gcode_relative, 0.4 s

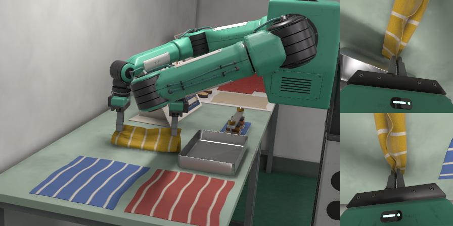R 646 -72 63, 0 2 -100, -11 99 2, 4. L 450 -100 65, 0 0 -100, 27 -96 0, 5. Base. Camera 57 1608 614, 23 -94 -26, -97 -25 6

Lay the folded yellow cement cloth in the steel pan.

T1 G91 G1 X-0.6 Y7.5 Z32.9 A0.0 B0.0 C0.0 S3.4
T2 G91 G1 X-0.9 Y7.0 Z32.5 A0.0 B0.0 C0.0 S4.2
